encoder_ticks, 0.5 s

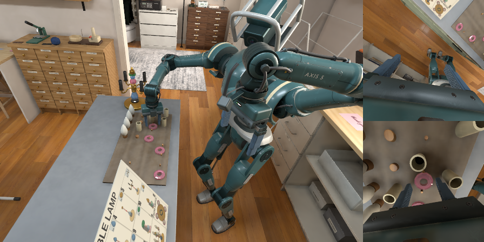R joints 68 48 -82 103 -106 85 152, 444 -211 39, 0 0 -100, -99 12 0, 60. L joints -8 129 29 100 131 -97 26, 370 348 402, 0 0 -100, 0 -100 0, 110. Torso joints 444. Base. Camera 688 653 763, -34 -71 -62, -92 40 5
2825,2589,1112,3222,840,3019,3779,60,1953,3518,2374,3183,3544,939,2341,110,444,0,0,2048

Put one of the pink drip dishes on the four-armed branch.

2805,2584,1104,3208,822,2997,3775,60,1953,3518,2374,3183,3544,939,2341,110,444,0,0,2048
